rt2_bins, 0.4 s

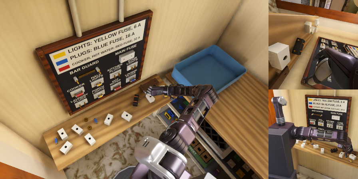R 390 -490 910, 85 -19 -49, 27 96 9, 39, tips 13 4 105, 13 74 105, 6 37 62, -8 34 55, -18 34 49. Base. Camera 95 136 1906, 31 -46 -83, -76 -65 8

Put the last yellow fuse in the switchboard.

0 84 84 105 153 209 102 132 128 128 128 128 128 128 128 128 128 128 128 128 129 127 129 128 128 128
